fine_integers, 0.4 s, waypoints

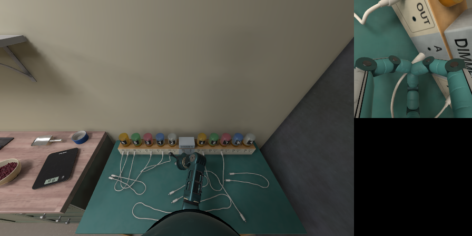R 525 110 41, 63 20 -75, 63 -71 33, 0, tips 0 -10 138, 4 3 135, -9 5 138. Base. Head 17 43. Camera 109 25 801, 70 22 -68, 30 -96 0
52451,11045,4071,26256,11710,10731,31,0,-984,13784,441,255,13516,-903,521,13820,0,0,0,3000,7480

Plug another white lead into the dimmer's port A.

53543,11453,4087,26183,11020,11114,835,0,859,12259,-1322,-803,11682,1292,-726,11551,0,0,0,2977,7480
